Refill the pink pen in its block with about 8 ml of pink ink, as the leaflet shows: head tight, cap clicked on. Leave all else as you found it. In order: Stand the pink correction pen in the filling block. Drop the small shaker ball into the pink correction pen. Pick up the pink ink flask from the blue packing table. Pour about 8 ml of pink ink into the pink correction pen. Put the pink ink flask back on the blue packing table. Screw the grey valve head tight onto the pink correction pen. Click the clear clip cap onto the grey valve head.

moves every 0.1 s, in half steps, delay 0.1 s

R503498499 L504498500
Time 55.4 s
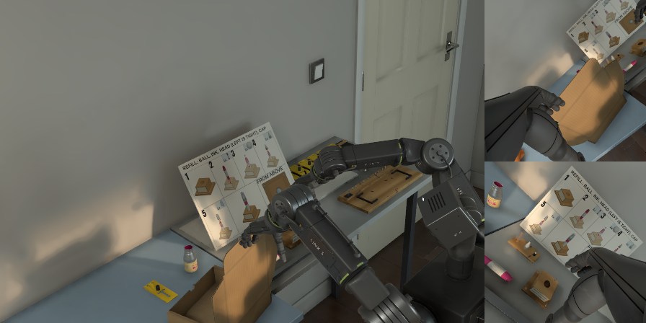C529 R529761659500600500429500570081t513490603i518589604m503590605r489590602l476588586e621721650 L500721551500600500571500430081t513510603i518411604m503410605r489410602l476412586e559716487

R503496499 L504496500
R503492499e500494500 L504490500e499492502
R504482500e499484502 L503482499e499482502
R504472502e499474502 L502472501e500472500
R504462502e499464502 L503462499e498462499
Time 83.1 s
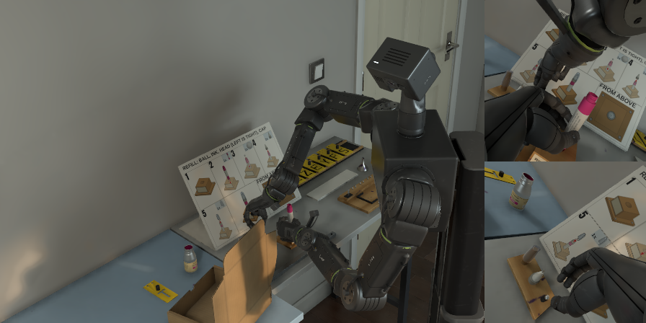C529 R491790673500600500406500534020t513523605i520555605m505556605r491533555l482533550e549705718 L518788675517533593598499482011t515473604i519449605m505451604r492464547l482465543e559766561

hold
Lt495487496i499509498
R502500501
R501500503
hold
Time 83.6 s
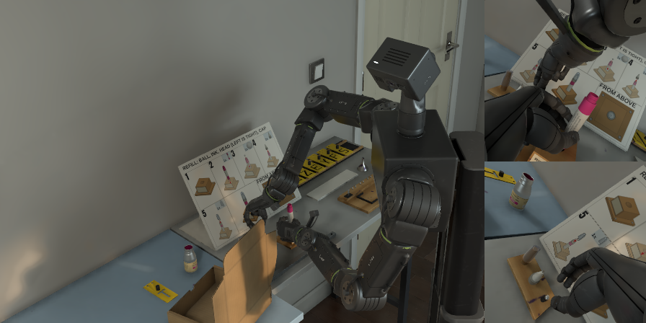C529 R491790673500600500406500534020t513523605i520555605m505556605r491533555l482533550e549705718 L518788675517533593598499482011t514473604i520449605m505451604r492464547l482465543e559766561

hold
hold
R504478500500496500500t500498500i500503500m500502500 L500502500
R509454500500490500500t500493500i500507500m500507500 L500498500e490498498
R513422500500484500500 L501494498t495486495m500502499e485496495
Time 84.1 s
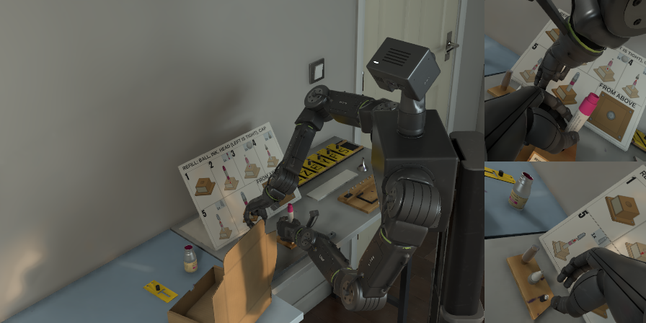C529 R491789673500600500406500533022t513522605i520557605m505557605r491533555l482533550e550704719 L518788675517533593598499482011t514473604i520449605m505451604r492464547l482465543e559766561

R517400501500478500500 L501492498498500504500e481496493
R526386501500472500500i500502500 L502492496496500505500
R539388501500468500500 L503494495494500508500
R560410504500464500500 L503496493t502487496i499509497m500505498
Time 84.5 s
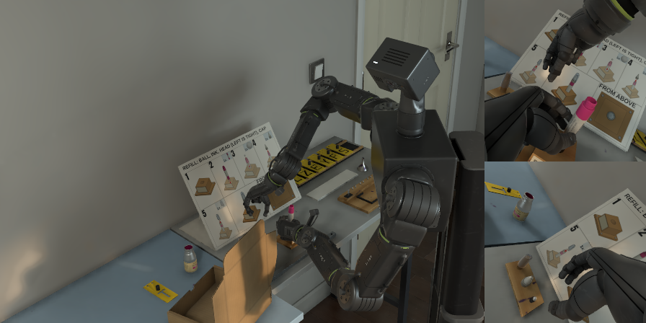C529 R494771674499600500402500519034t513516605i520563605m505563605r491533555l482533550e560697725 L518787675517535592598500482009t507471603i520450605m505449605r492464547l482465543e556765559

R579440506500460500500
R598474508501456498500 Lt506491497
R606498510501456498500 Lt506493499i498506498m500504499
R598508508500462500500 Lt507493498i498507497
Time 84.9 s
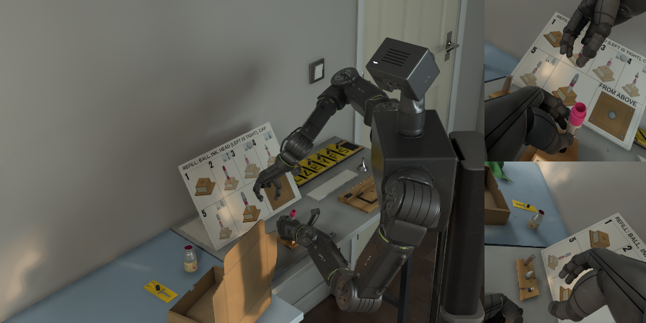C529 R506764675500600500400500500034t513516605i520563605m505563605r491533555l482533550e579696730 L518787674516537592598502482008t508471603i521450605m505450604r492464547l482465543e556765559

R582510505500470500500
R555508501500480500500 Lm500501500
L501498498
hold
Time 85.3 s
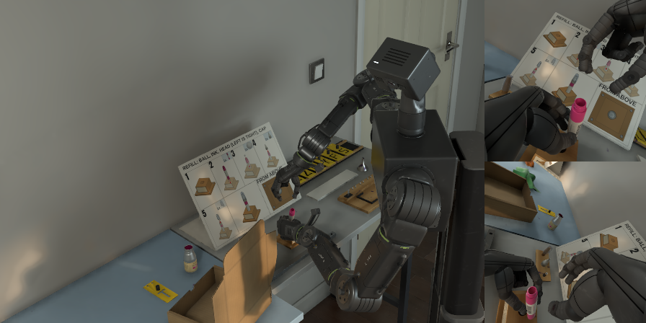C529 R518766677499600500401499484034t513516605i520563605m505563605r491533555l482533550e591697731 L518787674516537592598502482009t511472604i520450605m505451604r492464547l482465543e556765559

hold
hold
hold
Lt505491498
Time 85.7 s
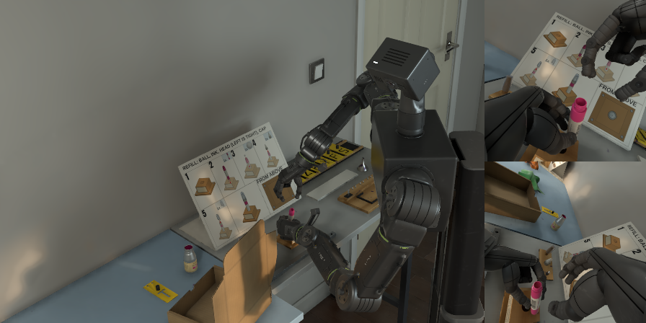C529 R518766677499600500401500483034t513516605i520563605m505563605r491533555l482533550e592697731 L518787674516537592598502482009t511472604i520450605m505451605r492464547l482465543e556765559

hold
hold
R502498496
hold
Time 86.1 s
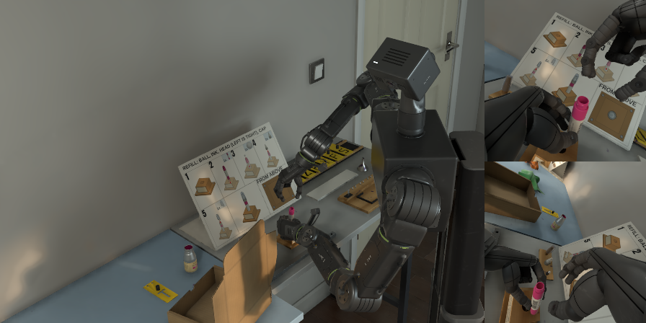C529 R518766677500600500401500483034t513516605i520563605m505563605r491533555l482533550e592697731 L518787674516537592598502482009t513472604i520449605m505451605r492464547l482465543e556765559

hold
R503500493504494500500
R505502489510486498500
R506504483519474498500
R506506478524466496500
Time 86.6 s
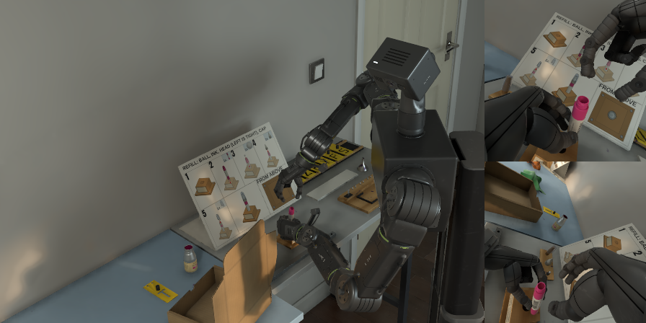C529 R519766676500600505403501477034t513516605i520563605m505563605r491533555l482533550e590697731 L518787674516537592598502482009t513472604i520449605m505451605r492464547l482465543e556765559

R505508476528462498500
R506508474530460497500
R506508474530460497500
R507508475530460497500
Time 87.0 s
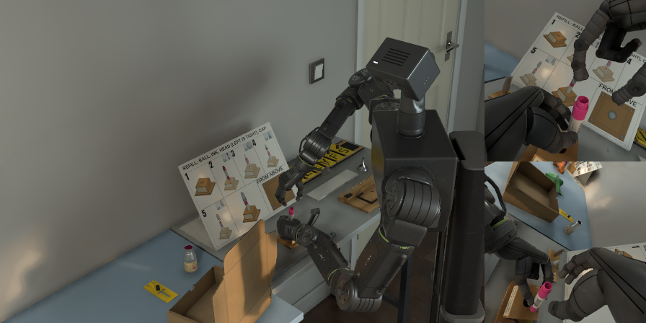C529 R519768673500598518409507460034t513516605i520563605m505563605r491533555l482533550e582697731 L518787674516537592598502482009t513472604i520449605m505451605r492464547l482465543e556765559

R507512477528462498500
R507518481526464497500
R503526493519474498500
R501532503
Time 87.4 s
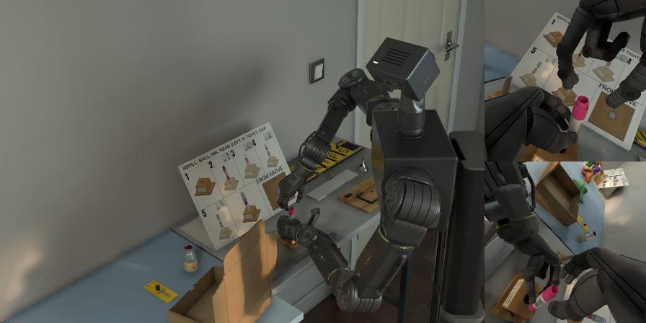C529 R520770670496594533419516443034t513516605i520563605m505563605r491533555l482533550e575698730 L518787674516537592598502482009t513472604i520449605m505451605r492464547l482465543e556765559

R500530509 Lt504490497
R503526508
R502516505
hold
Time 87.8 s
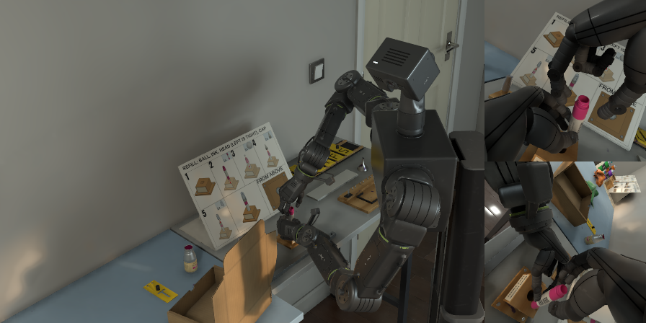C529 R520775672495593535422518441034t513516605i520563605m505563605r491533555l482533550e574699729 L518787674516537592598502482010t513472604i520449605m505451605r492464547l482465543e556765559

hold
hold
hold
R501496498t500506500i500496500m500495500
R500496500
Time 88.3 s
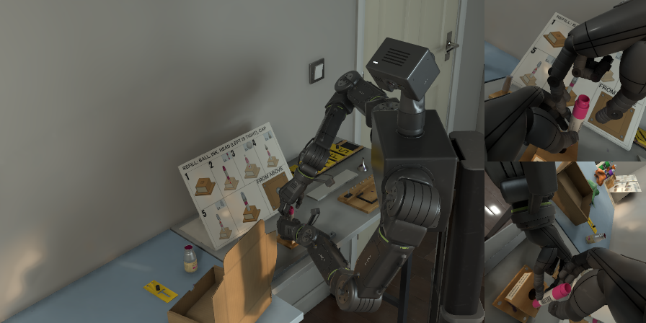C529 R519775672495593535422518441034t513516605i520563605m505563605r491533555l482533550e574699729 L518787674516537592598502482010t513472604i520449605m505451605r492464547l482465543e556765559

Rt500506500i500496500m500495500
Rt500505500i500496500m500495500
Rt500505500i500496500m500495500
Rt500505500i500496500m500495500
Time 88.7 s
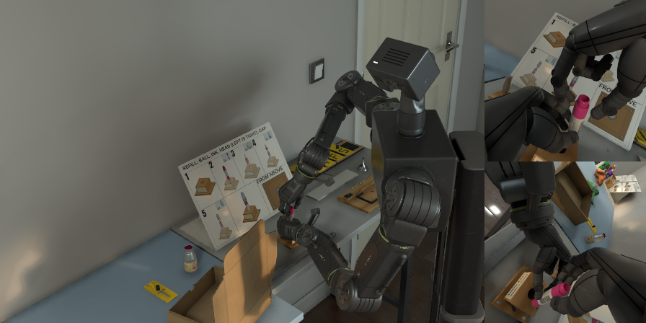C529 R519775672495593535422518441020t513524605i520557605m505555605r491533555l482533550e575699729 L518787674516537592598502482010t514472604i520449605m505451605r492464547l482465543e556765559

Rt500505500i500496500m500495500
Ri500496500m500495500
Rt500500499i500496500m500500499
Ri500496500
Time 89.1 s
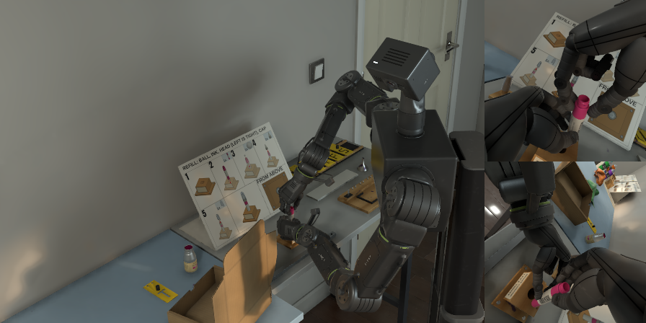C529 R519775672495593535422518441013t513527605i520552605m505552606r491533555l482533550e575699729 L518787674516537592598502482010t514472604i520449605m505451605r492464547l482465543e556765559

hold
Rt500509498i500499499m500495499
Rt501514496i499497498m500493498r500500498l500500498
Rt501510498i499499499m500495499
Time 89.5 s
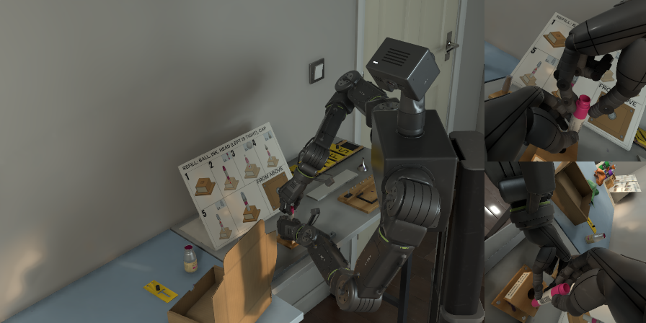C529 R519775672495593535422518441012t513527604i520551605m505552605r491533555l482533550e575699729 L518787674516537592598502482010t514472604i520449605m505451605r492464547l482465543e556765559

Rt501510497i499496499m500494498r500500497l500500498 Lt502492498i499507498
Rt501511497i499495499l501500498 Lt501497499i499502499
Rm499493497r500500498 Lt500501500i500499500m500499500
Rr500500498l500500498 Lt500501500i500499500m500498500
Rt500512496r500500498l500500498 Lt500502500i500498500m500497500
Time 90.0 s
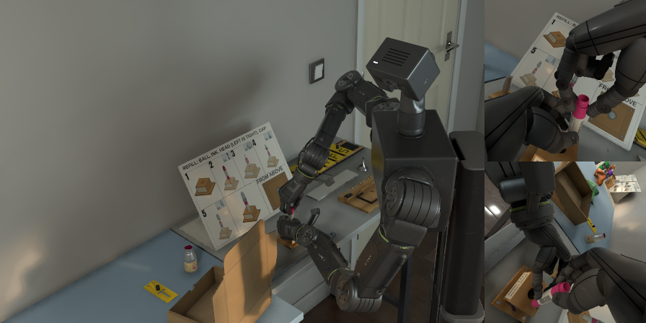C529 R519775672495593535422518441011t513529604i520551605m505552605r492533552l483533546e575699729 L518787674516537592598502482012t513474604i520448605m505451604r492464547l482465543e556765559

Ri499495498m500493497r500500498 Lt500502500i500498500m500497500
Rr500501498l500501498 Lt500505500i500495500m500493500r500501501l500500501
Rm500492497 Lt500510500i500490500m500488501r500500503l501502502
Rt501512496 Lr500501503l500501504
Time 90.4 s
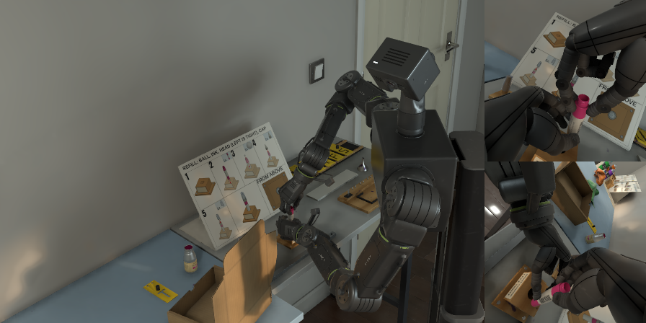C529 R519775672495593535422518441010t513529604i520551605m505552605r492534549l482534544e575699729 L518787674516537592598502482021t513477605i520444605m505445605r492464548l482465543e556765559

Rt501513496r500501499l500501499 Lr500503504l500501503
Lt499502500r500502503
Ri499494498r500501499 Lr500501503l500500501
Rm500492496r500501499 L502500496l500500501
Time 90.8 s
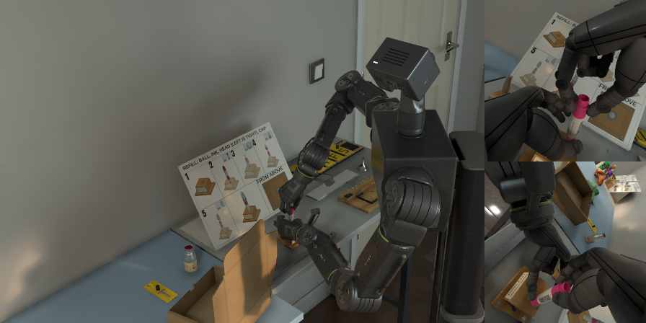C529 R519775672495593535422518441010t513529604i520551605m505551605r492535548l482535543e575699729 L518787674516537592598502482036t513485605i520436605m505437605r492467553l482467547e556765559

R502496501493504501500t500514495m500491496 L500502491503500499500r500500502l500500501
R500496504485508499500r500501499 L499506484505500498500r500499502l501500503
R500494509478510501500 L499510479511500496500
R499494511473512501500t500515495 L498512477511500496500
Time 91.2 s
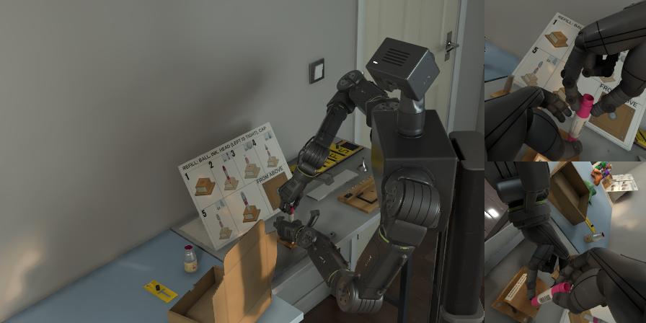C529 R519775673496596529420515442010t513529604i520551605m505551605r492536547l482535543e578699730 L517788673517534592598501482036t512485605i520436605m505437605r492466555l482467550e557766558

R499494511473512501500 L498512477512500497500
R499494511473512501500 L498510477511500496500
R499494511473512501500 L499508484
R499494511473512501500 L501504489
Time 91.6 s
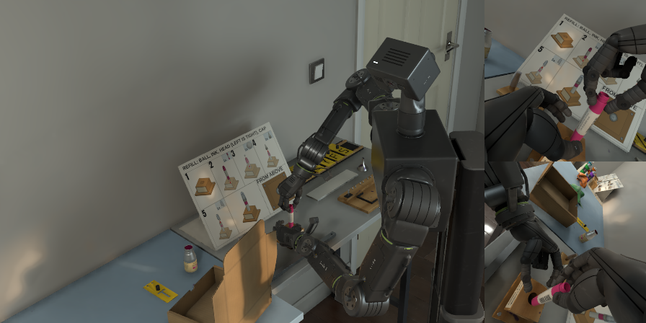C529 R519774675497599513416505446010t513529604i520551605m505551605r492536547l482535543e585698731 L517790670517528594598500482036t512485605i520436605m505437605r492466555l482467550e560767556

R499494511473512501500
R499496511476512500500 L502500496
R501496507482510500500
hold
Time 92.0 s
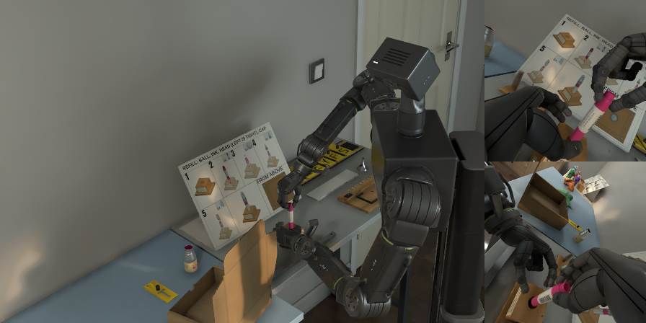C529 R519774676498600501413499451010t513529604i520551605m505551605r492536547l482535543e590698731 L517790669517528594598500482036t512485605i520436605m505437605r492466555l482467550e561767556

hold
R501498498
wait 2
R503502499502500501500
R505506498504498502500
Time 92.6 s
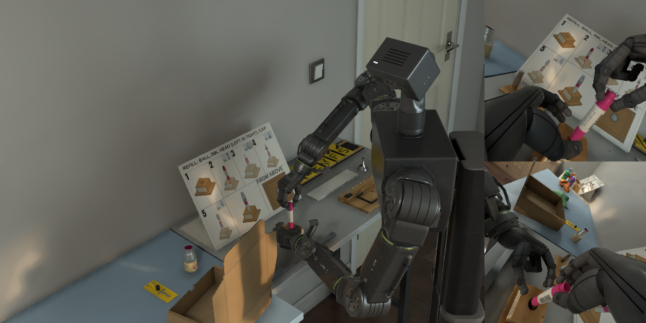C529 R518774676498600500412498452010t513529604i520551605m505551605r492536547l482535543e591698731 L517790669517528594598500482036t512485605i520436605m505437605r492466555l482467550e561767556

R505510498
R504514497
R503520499502500501500
R503528499
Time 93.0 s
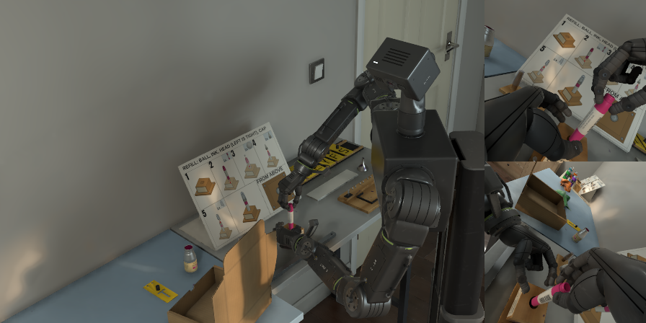C529 R519775676497600501413498451010t513529604i520551605m505551605r492536547l482535543e590698731 L517790669517528594598500482036t512485605i520436605m505437605r492466555l482467550e561767556

R503534499t500514495m500490495
R502538496
R502532496
R504526497
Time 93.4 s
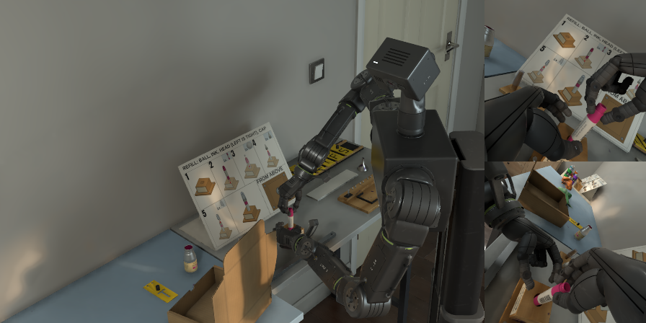C529 R519781676497600501412498452010t513529604i520550605m505551605r492536547l482535543e586699731 L517790669517528594598500482036t512485605i520436605m505437605r492466555l482467550e561767556

hold
hold
hold
hold
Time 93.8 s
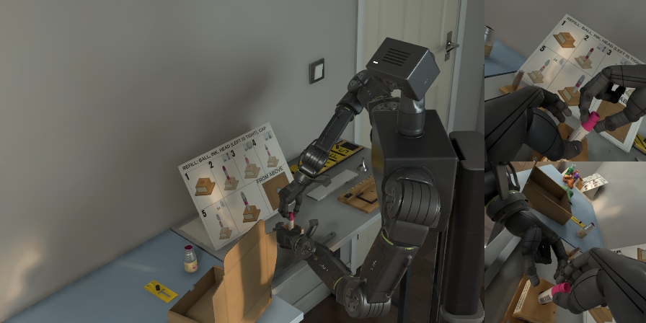C529 R519784676497600501413498452010t513528605i520550605m505551605r492536547l482535543e585699731 L517790669517528594598500482036t512485605i520436605m505437605r492466555l482467550e561767556

R501500498t500511497i499496499m500493497
Rt500504499i500499500m500497499
Rt500499500i500501500m500501500
Rt500499500i500501500
Rt500499500i500502500m500502500
Rt500498500i500503500m500502500
Rt500493500i500506500m500506500r500499501l500500501
Rt500493500i500507500m500507500
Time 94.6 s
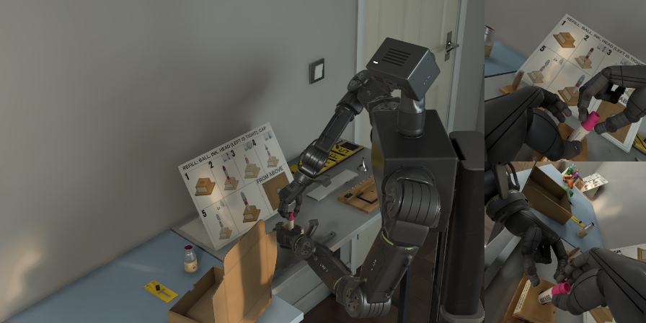C529 R519784676497600501412498452016t513525605i520554605m505554605r492536547l482535543e585699731 L517790669517528594598500482036t512485605i520436605m505437605r492466555l482467550e561767556

Ri500504500m500504500r500500504l501498504
Ri500502500r500499503l500499503
Rr500499506l500499504
Rl500499503
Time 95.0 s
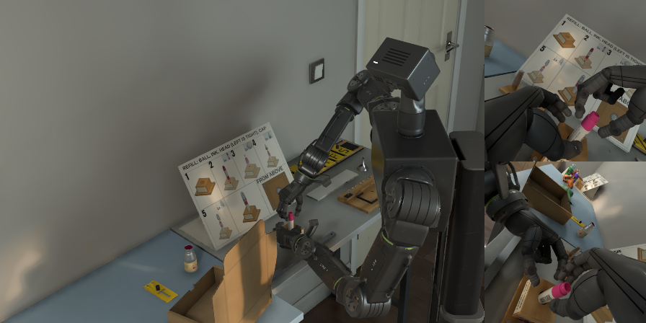C529 R519784676497600501413498452028t513519605i520559605m505559605r492535551l482534546e585699731 L517790669517528594598500482036t512485605i520436605m505437605r492466555l482467550e561767556

Rr500500504
hold
R501494498r500500501l501500501
R501476498
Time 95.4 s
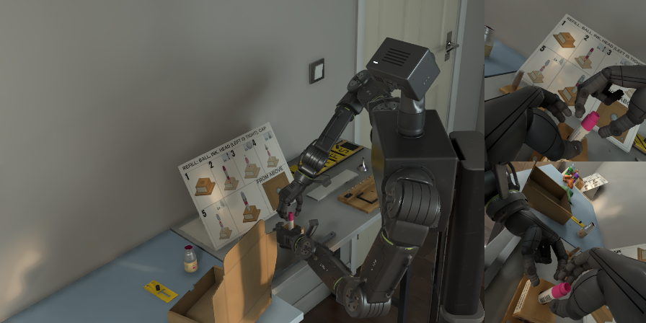C529 R519784676497600501413498452028t513519605i520559605m505559605r492534555l482533549e585699731 L517790669517528594598500482036t512485605i520436605m505437605r492466555l482467550e561767556

R499458497500502500500
R488454497500514500500
R474462494500528500500
R460478492498538499500
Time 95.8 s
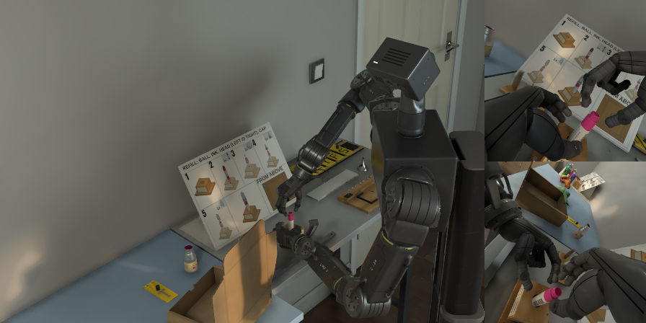C529 R517778676497600502410498457028t513519605i520559605m505559605r492534555l483533550e587698731 L517790669517528594598500482036t512485605i520436605m505437605r492466555l482467550e561767556

R452490493498544499500
R448496493498546499500
R449498491499548502500
R449500491499548502500
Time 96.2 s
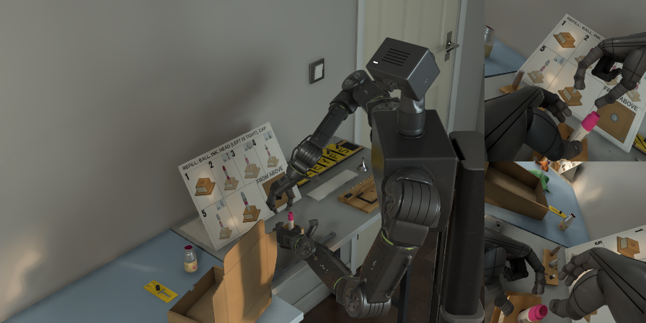C529 R509777675499600501402499481028t513519605i520559605m505559605r492534555l483533550e578699730 L517790669517528594598500482036t512485605i520436605m505437605r492466555l482467550e561767556

R449502491499548502500
R449506491500548500500e423510480
R448512493500548500500e420512473
R446524492500546500500e418518468
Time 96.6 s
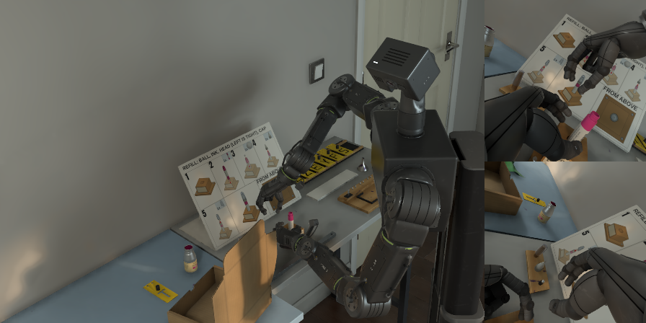C529 R501778675499600500400499507028t513519605i520559605m505559605r492534555l483533550e566701727 L517790669517528594598500482036t512485605i520436605m505437605r492466555l482467550e561767556

R446542492498546499500e418524464
R451560492500540500500
R457570493500534500500
R472556494
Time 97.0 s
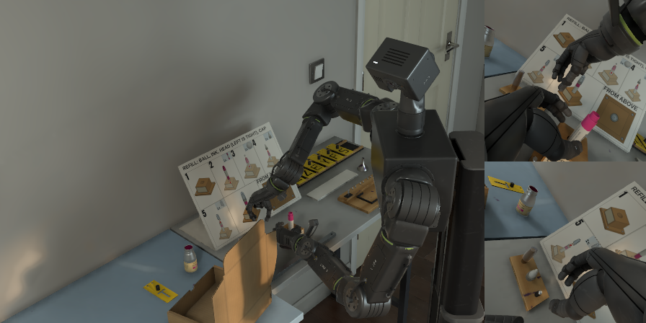C529 R492786674500600500405500530028t513519605i520559605m505559605r492534555l483533550e554706721 L517790669517528594598500482036t512485605i520436605m505437605r492466555l482467550e561767556

R486534496
hold
hold
hold
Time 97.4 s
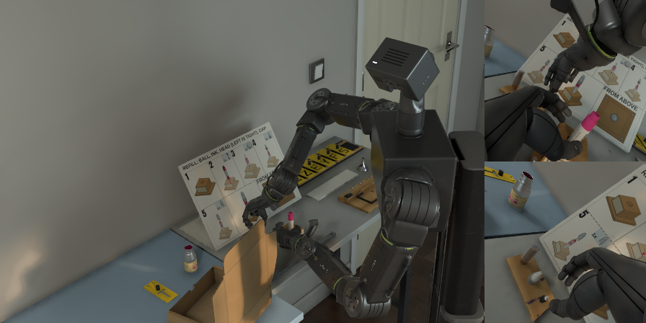C529 R490791674500600500406500534028t513519605i520559605m505559605r492534555l483533550e551709719 L517790669517528594598500482036t512485605i520436605m505437605r492466555l482467550e561767556

hold
R504514497t500504499i500498500m501498500
R505530498i499500500m501499500
R507544499t501508498i499498499m500497499r500500499l500500499
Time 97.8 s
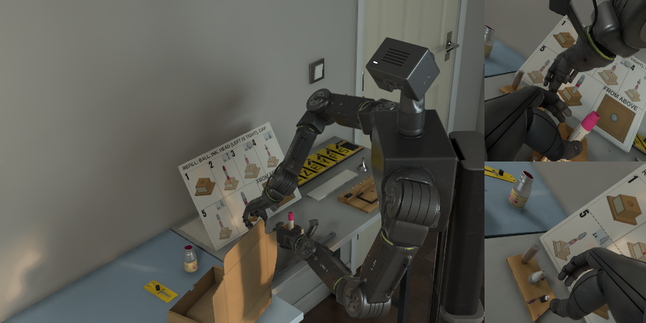C529 R490792673500600500406500534024t513522604i520558605m506558605r492534555l483533550e550710718 L517790669517528594598500482036t512485605i520436605m505437605r492466555l482467550e561767556

R507548499t500501500i500497500m500498500r499500500l500500501
R505542498t500502500i500499500m500498500l500501500
R504530497t500507499i500497500m500496499r500500498l500501499
Rt500498500i500501500m500501500r501500500l500500501
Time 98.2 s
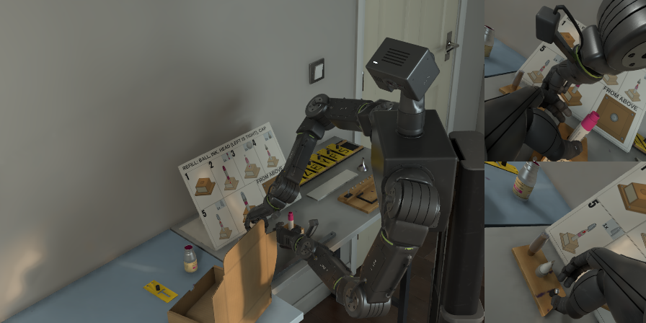C529 R491800674500600500406500534017t513526604i519556605m505555604r491534555l482533549e550713717 L517790669517528594598500482036t512485605i520436605m505437605r492466555l482467550e561767556

Rt500502500i500498500m500498500l500499500
R503502499t500495501i501500501m500501501r500500501l500500501
hold
hold
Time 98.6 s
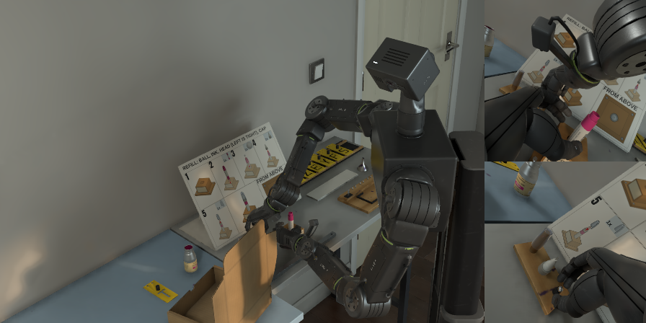C529 R491801674500600500406500534020t513523604i520556606m505555605r492534555l482533550e550714717 L517790669517528594598500482036t512485605i520436605m505437605r492466555l482467550e561767556

hold
Rt500502500i500496499m500497500
R502498496t500504500i500494500m500495500
Rt500504500m500495500
Rt500504500i499495500m500495500
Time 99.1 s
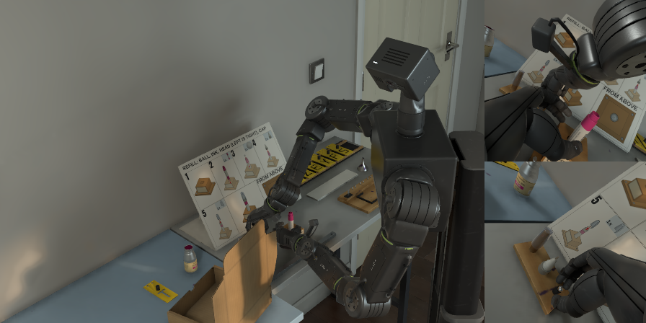C529 R491801674500600500406500534012t513526604i520551606m505551605r492534555l482533550e550714717 L517790669517528594598500482036t512485605i520436605m505437605r492466555l482467550e561767556

Rt500503500i499494500m500495500
Rt500503500i500494500m500495500
Rt499504500i500498500m500495500
R504498497i500500499m500499500
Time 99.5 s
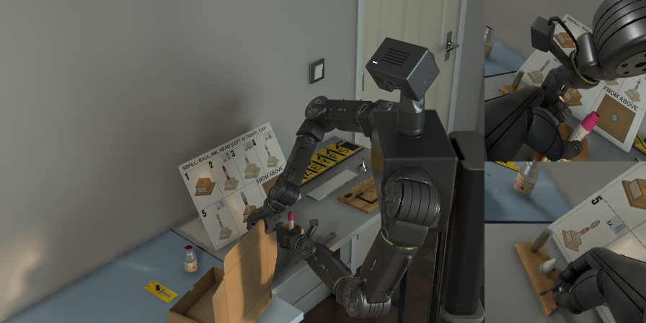C529 R491801673500600500406500534004t513530604i520546606m505546606r492534555l482533550e549714717 L517790669517528594598500482036t512485605i520436605m505437605r492466555l482467550e561767556

Rt500501500i499499499m500499499
Rt501502499i499494498m500497498r500500499l500500499
Ri499494499r500500498l500500498
Rt500502499
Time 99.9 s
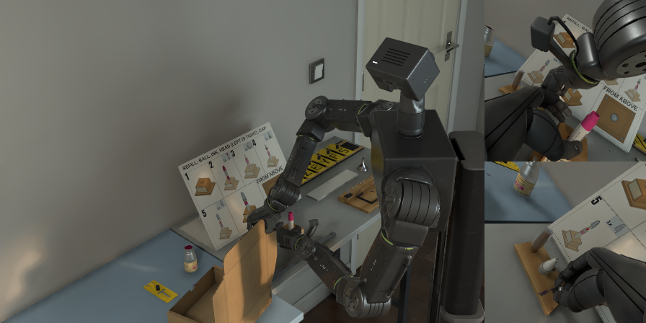C529 R491801673500600500406500534003t513531604i520546606m506546605r492534554l482533549e549714717 L517790669517528594598500482036t512485605i520436605m505437605r492466555l482467550e561767556

Rr500500498l500500498
hold
R504498497
Rr500500499
